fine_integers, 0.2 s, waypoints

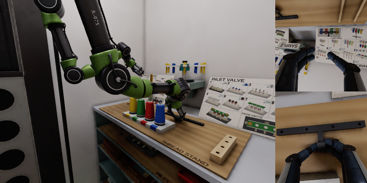R 604 -231 33, 43 -1 -90, -1 -100 0, 16, tips 0 -17 145, 12 17 146, -12 17 146. L 613 117 285, 66 -22 -72, 23 97 -8, 32, tips 0 25 146, 12 -24 147, -12 -24 146. Base. Camera -43 -630 327, 63 75 -18, 76 -64 -1
60432,-23109,3252,30561,-138,6983,1643,0,-1665,14463,1152,1678,14640,-1151,1698,14617,61278,11672,28521,2396,23726,-2114,3216,0,2530,14576,1152,-2394,14651,-1151,-2399,14643,0,0,0

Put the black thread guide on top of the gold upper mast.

60426,-23119,4676,30561,-140,6996,81,0,761,13219,1151,-466,13709,-1152,-228,13777,61265,11667,28533,2382,23729,-2144,3243,0,2552,14544,1151,-2437,14623,-1152,-2372,14636,-3,-3,2
